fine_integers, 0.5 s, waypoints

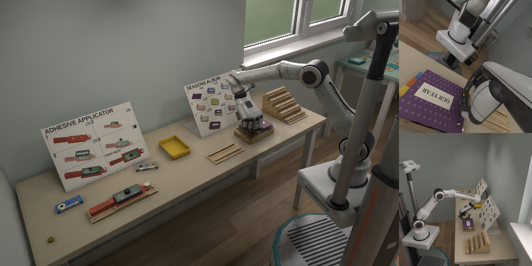R 466 285 57, 0 -1 -100, -98 -20 0, 7, tips 25 46 154, 25 84 156, 9 64 89, -14 60 80, -31 60 72. Base. Camera -716 944 924, 80 -25 -54, -32 -95 -4
46572,28484,5683,24226,-19859,167,673,2466,4560,15424,2543,8361,15635,930,6364,8917,-1397,6002,7953,-3108,5975,7242,0,0,0

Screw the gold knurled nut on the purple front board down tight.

46609,28609,5684,23564,-20781,-82,1268,2465,4106,15434,2533,8829,15684,931,6321,8934,-1444,5972,7934,-3014,5897,7276,6,2,-1
